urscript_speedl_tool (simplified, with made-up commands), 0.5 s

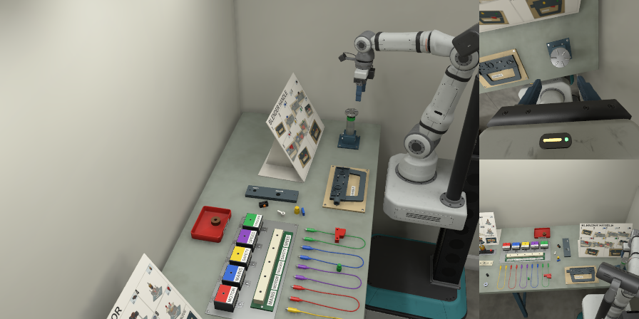R 439 1016 1806, 0 100 0, 39 0 92, 72. Base. Camera 1269, -3 59 81, 100 5 0

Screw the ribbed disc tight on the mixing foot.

halt
